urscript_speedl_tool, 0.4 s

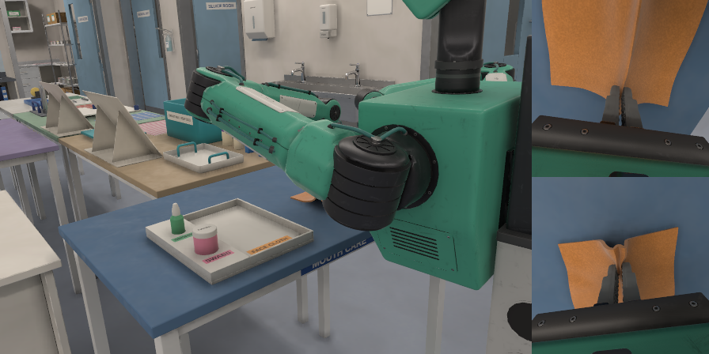R 284 423 1307, -1 100 0, 65 0 -76, 7. L 140 421 1187, 1 100 0, 64 -1 -77, 5. Base. Camera 1298, -2 31 95, 100 6 0

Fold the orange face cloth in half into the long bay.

speedl(in_tool([-0.019, -0.041, -0.157, 0.00, 0.00, -0.42]), a=5) # right
rq_move(240) # right
speedl(in_tool([-0.009, 0.041, -0.158, 0.01, -0.01, -0.43]), a=5) # left
rq_move(245) # left
set_base([0.000, 0.000, 0.000])
